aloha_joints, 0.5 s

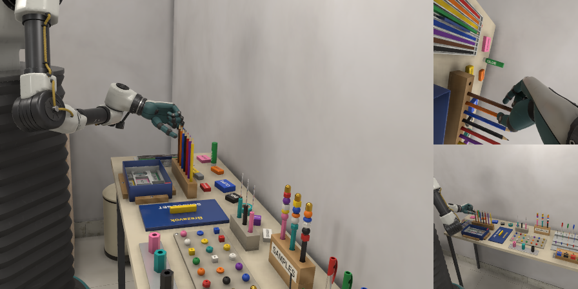R joints -26 17 111 -53 -70 16, 262 -468 141, -24 -86 -46, 96 -26 -1, 10, tips 15 29 124, 15 65 125, 6 43 74, -10 41 66, -22 39 59. Torso joints 433. Base. Camera -801 -1120 494, 86 42 -29, 45 -89 5
[-0.447, 0.304, 1.930, -0.934, -1.227, 0.271, 0.11, 0.015, 0.029, 0.124, 0.015, 0.065, 0.125, 0.006, 0.043, 0.074, -0.010, 0.041, 0.066, -0.022, 0.039, 0.059, 0.433, 0.000, 0.000, 0.000]

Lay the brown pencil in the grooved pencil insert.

[-0.446, 0.309, 1.930, -0.928, -1.228, 0.271, 0.01, 0.015, 0.035, 0.124, 0.016, 0.058, 0.125, 0.006, 0.043, 0.073, -0.010, 0.040, 0.065, -0.021, 0.039, 0.059, 0.433, 0.000, 0.000, 0.000]
